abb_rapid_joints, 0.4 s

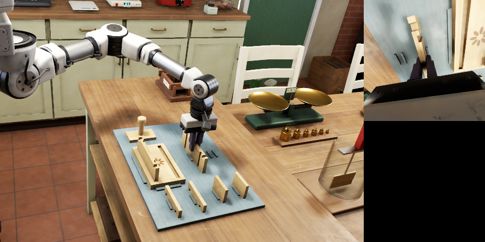R joints -27 96 98 94 84 82 31, 751 -176 58, -1 1 -100, -99 11 1, 12. Torso joints 627. Base. Camera 139 -1008 748, 48 72 -50, 87 -49 12
MoveAbsJ [-27.3,96.5,98.4,94.1,83.9,81.6,30.6], vmax, fine, tool0;
g_MoveTo 11.5;
Set_torso [627.0];
Set_base [0.0,0.0,0.0];

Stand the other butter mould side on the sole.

MoveAbsJ [-27.8,98.1,96.8,95.0,82.1,83.2,30.5], vmax, fine, tool0;
g_MoveTo 0.0;
Set_base [-0.1,0.0,0.0];
